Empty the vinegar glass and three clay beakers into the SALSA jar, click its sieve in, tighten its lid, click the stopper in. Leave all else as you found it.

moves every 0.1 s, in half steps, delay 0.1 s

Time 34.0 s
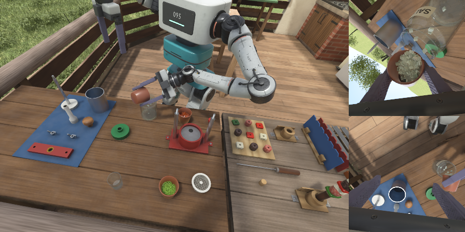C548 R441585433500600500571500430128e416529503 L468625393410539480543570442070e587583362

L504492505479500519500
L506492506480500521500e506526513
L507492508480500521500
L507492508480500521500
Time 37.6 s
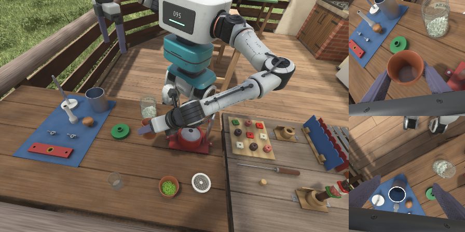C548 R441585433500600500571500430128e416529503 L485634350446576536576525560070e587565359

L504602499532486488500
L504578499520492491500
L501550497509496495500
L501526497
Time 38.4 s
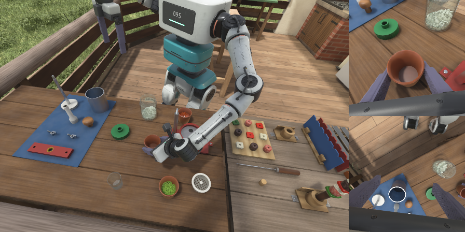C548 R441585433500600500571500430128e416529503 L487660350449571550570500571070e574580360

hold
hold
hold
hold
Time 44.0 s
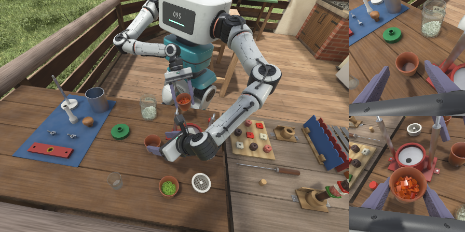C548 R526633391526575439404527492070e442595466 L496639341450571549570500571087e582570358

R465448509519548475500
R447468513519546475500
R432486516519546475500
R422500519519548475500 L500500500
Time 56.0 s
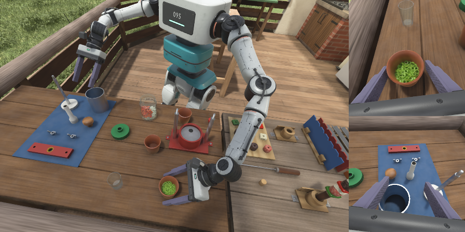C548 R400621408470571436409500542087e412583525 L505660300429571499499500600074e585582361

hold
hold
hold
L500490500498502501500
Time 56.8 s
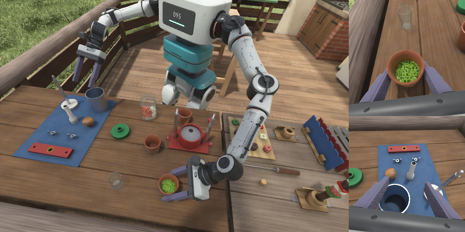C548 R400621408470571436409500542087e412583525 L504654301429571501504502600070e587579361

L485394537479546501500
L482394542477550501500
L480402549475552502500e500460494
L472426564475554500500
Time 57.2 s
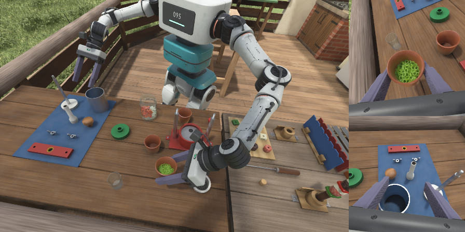C548 R400621408470571436409500542087e412583525 L501629310432572514540520590070e591568360

L465452579477552499500
L455478593477552501500
L451494602477552501500
L451502607477552499500e480496496
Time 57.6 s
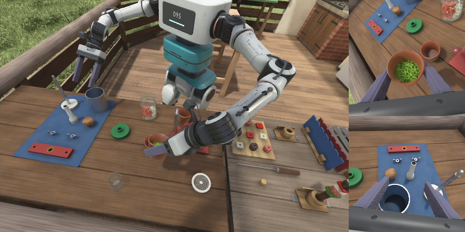C548 R400621408470571436409500542087e412583525 L493620326440576525568533565070e590566359

L451502607475552500500e470492493
L451500607477552501500e464494493
L450500605477552501500e453494492
L450500605477552501500
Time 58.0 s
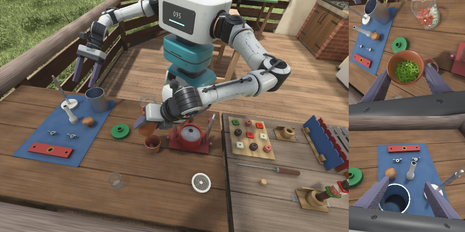C548 R400621408470571436409500542087e412583525 L481621352453582532588542521070e581564357

L452502604477552499500
L451504602475550500500
L453510600475550502500
L457520592477550501500e418494508
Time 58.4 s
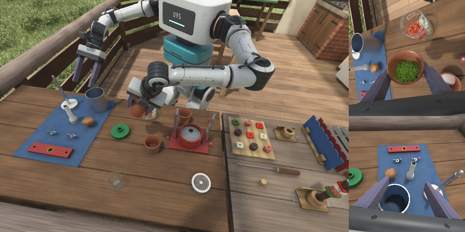C548 R400621408470571436409500542087e412583525 L470622375467589532588541476070e565563357

L462530582479546501500e424498512
L471530560485534501500e440502511
L483524537492520501500
L492510513496510501500
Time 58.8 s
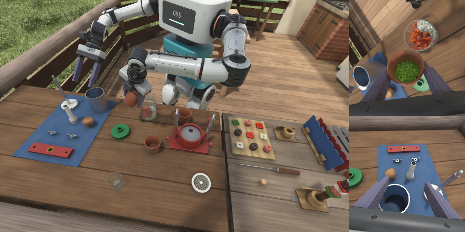C548 R400621408470571436409500542087e412583525 L463628391476593528577536447070e553563359

L497498503
hold
hold
hold
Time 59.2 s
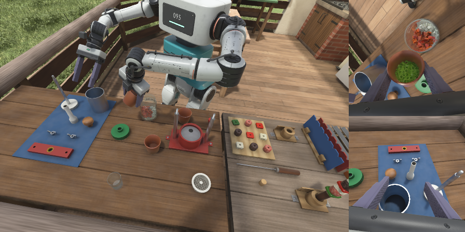C548 R400621408470571436409500542087e412584525 L461629392476593527574536443070e551563360

hold
L502498499497498505500
L503498501493500511500
L505496503489500518500
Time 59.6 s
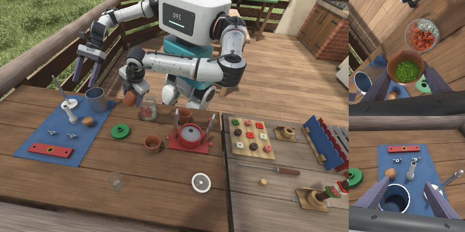C548 R400621408470571436409500542087e412584525 L461629392474593526573537443070e553563359

L505494503485500526500
L508494504484500528500
L510494505482500529500
L508496506483500531500
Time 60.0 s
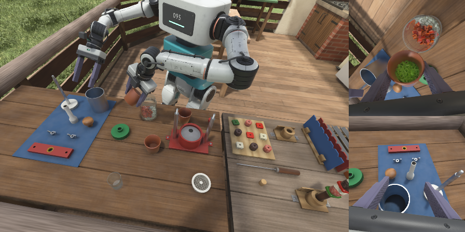C548 R400621408470571436409500542087e412584525 L463628393458589516567542439070e562564358

L508498506483500531500
L507498502483500531500
L505498503482500529500
L503496503483502526500
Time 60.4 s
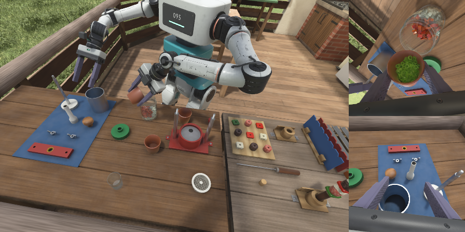C548 R400621408470571436409500542087e412584525 L464628394438578505556548432070e573568357

L503496501485502526500
L504494501487500525500e532526508
L503492503487500523500
L503492503487500523500
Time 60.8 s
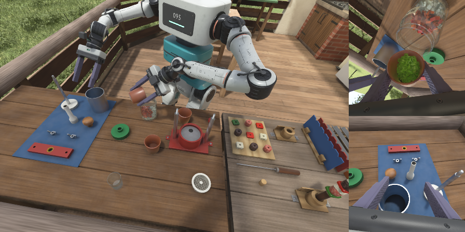C548 R400621408470571436409500542087e412584525 L465627395424564497546550427070e581574359

L504492501487500523500
L506492500485500524500
L505492503485500524500
L505492503487500523500
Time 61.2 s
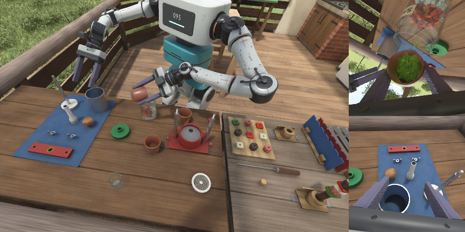C548 R400621408470571436409500542087e412584525 L467625395412547490536549420070e589584362

L506490504487500523500
L508490504485500524500e523530520
L508490504485500526500e523528520
L508492504485500526500
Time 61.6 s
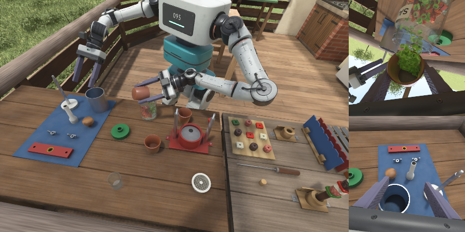C548 R400621408470571436409500542087e412584525 L468624396406532486528546416070e593589366

L508492506485500526500
L508492506488500521500
L505494503492500513500
L503496501
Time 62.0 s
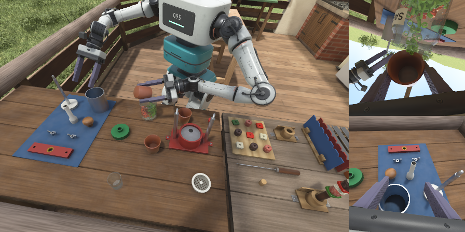C548 R400621408470571436409500542087e412584525 L470623397402513484520542412070e598595370

L500500500499500503500
hold
L500498500
hold
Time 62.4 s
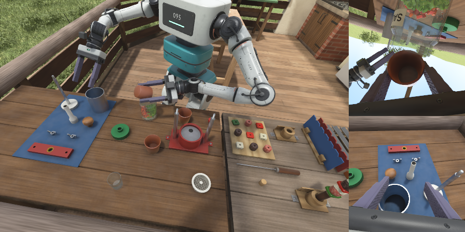C548 R400621408470571436409500542087e412584525 L470622397402510484519541411070e599596371

hold
L497498497502498493500
L494498496508498485500
L490498495515500474500e475460470
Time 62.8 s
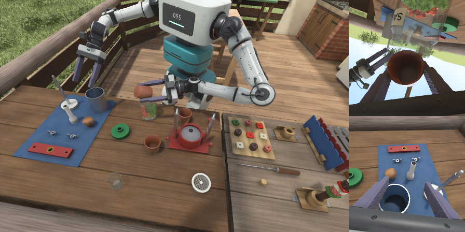C548 R400621408470571436409500542087e412584525 L470622397402512483520541411070e598596371

L487500494520500466500e464444461
L487502494523502461500e458438463
L488502496525502460500e455434466
L490504495524500458500e450434470
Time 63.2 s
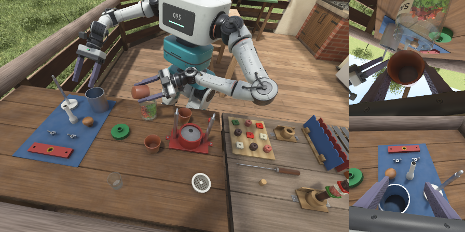C548 R400621408470571436409500542087e412584525 L467622396408537487531547418070e591585363

L492504494524500456500
L493506498527500455500
L492506496527498455500
L492504496529498453500
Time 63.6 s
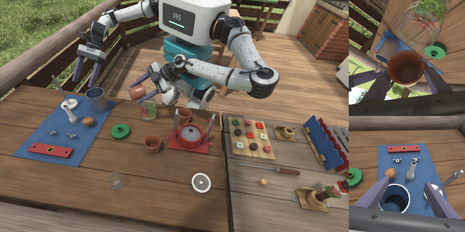C548 R400621408470571436409500542087e412584525 L465623394428569499549549428070e576567357

L492504496530500450500
L492504494532500450500
L494506489534496449500
L505506471534484462500
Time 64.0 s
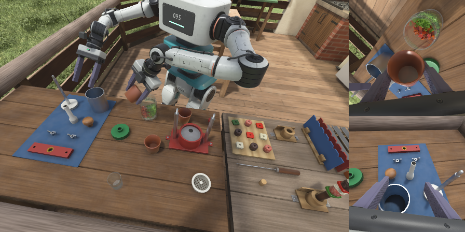C548 R400621408470571436409500542087e412584525 L463624392459590517568542439070e559560358

L519508450532470475500
L536510423532456488500
L545510405528446497500
L549512398527442500500
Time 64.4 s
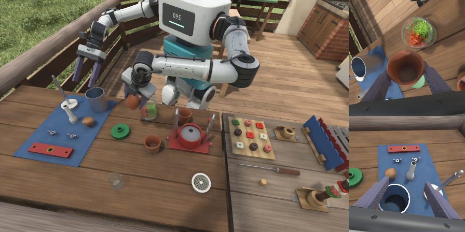C548 R400621408470571436409500542087e412584525 L468626379468589531586541471070e568564357

L548512396527442500500
R500500500 L548512396527442500500
L548510396528442501500
L549510393527442500500e551506508
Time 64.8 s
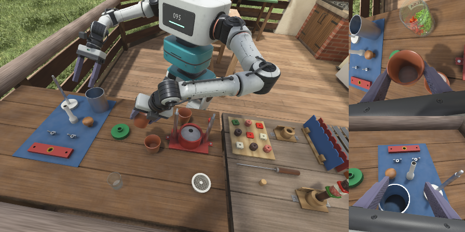C548 R400621408470571436409500542087e412584525 L478629359455583533589543514070e580568358

L549510391527442500500e540500508
L549512393527442500500
L549512393525442500500
L548516396525442500500
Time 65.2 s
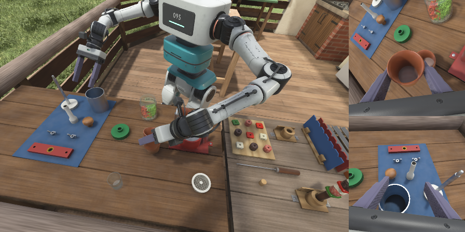C548 R400621408470571436409500542087e412584525 L489631335441576527572534560070e589569359

L547524398527442500500
L542544409527442500500
L534566424525442500500
L526582439523446501500
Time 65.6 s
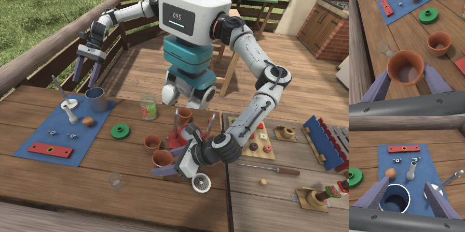C548 R400621408470571436409500542087e412584525 L499637312432572514537518591070e591573360

L522586451521452499500e481532500
L514574466515466499500
L507554483508482499500
L503532495504492499500
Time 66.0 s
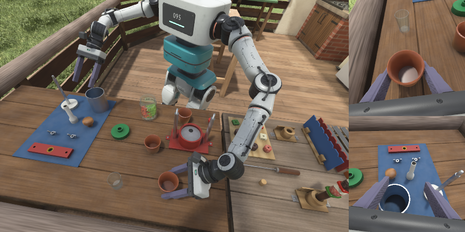C548 R400621408470571436409500542087e412584525 L505657301429570500502501600070e586582361

L499514498502498499517
L500504500500500500500
hold
hold
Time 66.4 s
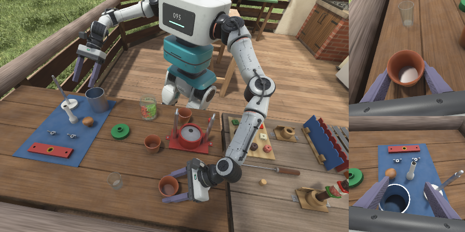C548 R400621408470571436409500542087e412584525 L505660300429570500499500600070e585583361

hold
L500502500
hold
hold
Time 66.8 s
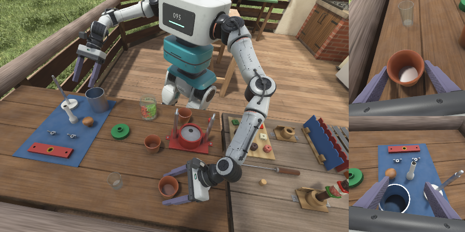C548 R400621408470571436409500542087e412584525 L505660300429571500499500600087e585583361

hold
R515496499501492497540 L509486501
R534494500505480496500 L519468500
R559490502511466494500 L535444499
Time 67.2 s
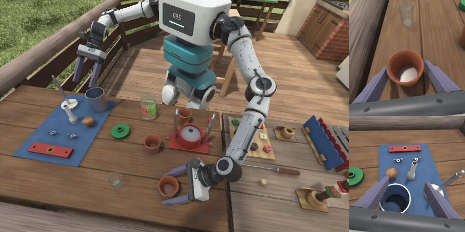C548 R402621408473571435408500539087e412584525 L505659300429571500499500600087e587582361

R582490505513454494500 L547426502499502498460
R597494506510446492500 L554430503499504492460
R606500508505442490500 L555448507496510482460
R607508507500442487500 L557480513494518468460
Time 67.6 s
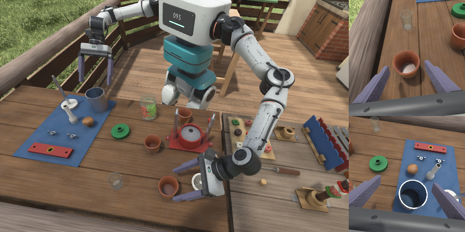C548 R422619409501577437400504502127e411581525 L517644301433574500502501600068e600571363

R610516508493442485500 L558508517491524454468
R609524506485444486500 L558522517489530447500e477472488
R607534507477446487500 L558528517488530443500
R601548505470452485500 L557526515488530445500
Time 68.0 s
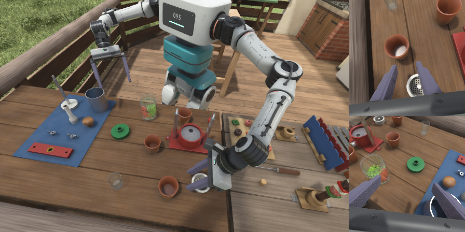C548 R446624411536571439410511459127e414588526 L530645304463593504522505597041e597566361

R589560502466460486500 L554522512490528449500
R571572500465468488500 L540516508491520461500
R556578498468476492500 L525510506494512475500
R537564498475486495500 L514506504498506488500
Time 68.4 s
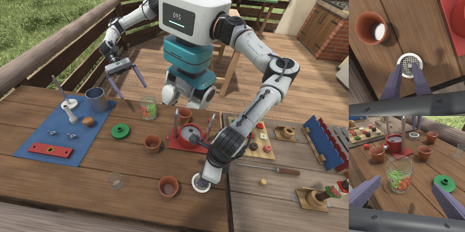C548 R464638411560550438426506433127e422603528 L540649307496600500540501592026e593564360

R521540499484494497500 L504502501
R509520501
R502506499498498501500 L498500501500500500500
hold
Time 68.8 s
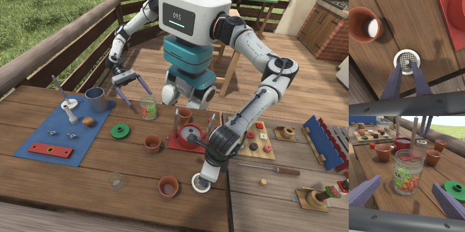C548 R468646411564542436429501429127e426608529 L541650307500600500542500591026e592564360

hold
R510506491500500500485 L500510500
R521514481 L498524501
R535522465 L498540501
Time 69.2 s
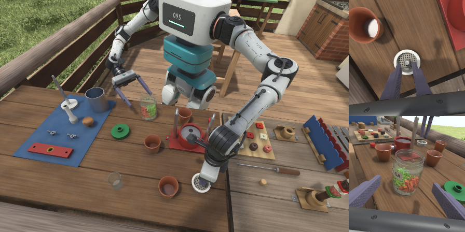C548 R470647410565542436430500429127e427610526 L541651307500600500542500591026e591565359

R546530453 L500546500
R546530455 L502544499
R536524463 L500536500
R524516475 L498524501
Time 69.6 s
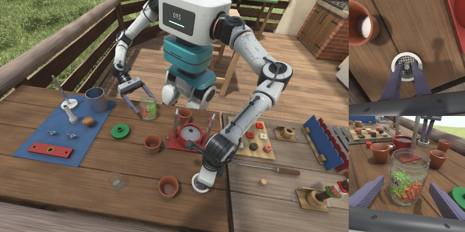C548 R478652401565542437430500428112e430614518 L541660307500600500542500591026e590568359

R513510487 L500514500
R504504494
L500502500
hold
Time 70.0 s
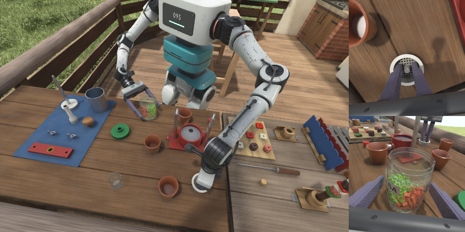C548 R482655398565542436430500429112e432615515 L541664307500600500542500591026e589570359

R500500500500500500462 L500500500500500500475
hold
hold
R502500499
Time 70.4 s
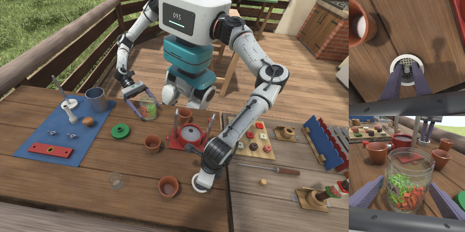C548 R482655398565542436430500429112e432615515 L541664307500600500542500591026e589570359

L500502500
hold
hold
hold
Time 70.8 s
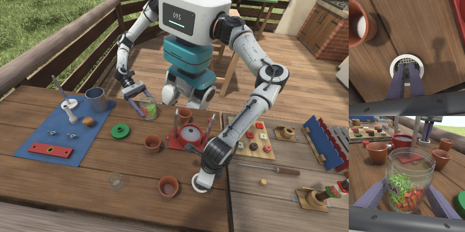C548 R482655398565542436430500429088e432615514 L541664307500600500542500591012e589570359

hold
L500490500
L500474500500502500500
L499444503500506500500e515472501
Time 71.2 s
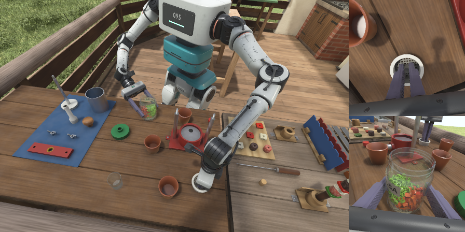C548 R482655398565542436430500429088e432615515 L541662307500600500542500591012e590569359

L494418506500514500500e520462502
L491398511502522499500e520460504
L489390516502528499500
L480394521502532499500
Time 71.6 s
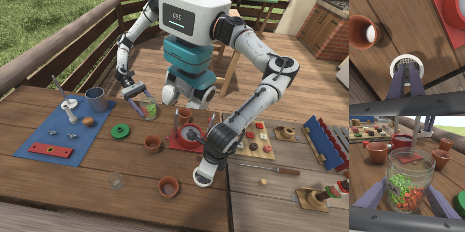C548 R482655398565542436430500429088e431616514 L540646309500600500551501586012e593563360

L467410528501534497500
L444438540499534498500
L420468551500534500500
L405488558502534499500e448488490
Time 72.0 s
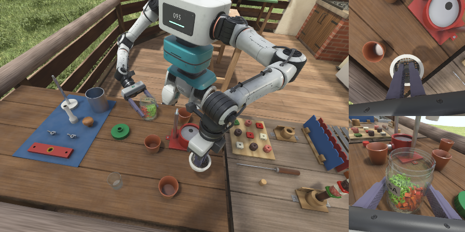C548 R482655398565542436430500429088e431616514 L532626315500600500571500570012e593557360

L398498563502534499500
L395500564501532502500
L395502566501532502500
L405502569501534502500
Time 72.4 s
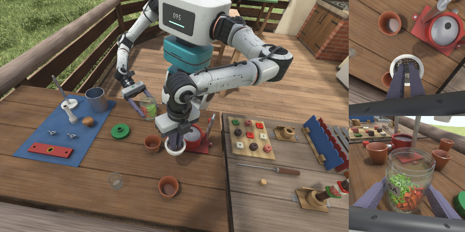C548 R482655397565542436430500429088e431616514 L507625330500600500588500547012e575556357

L418500577501534502500e439492501
L438500594501534502500
L457500607500534500500
L470500613500532500500
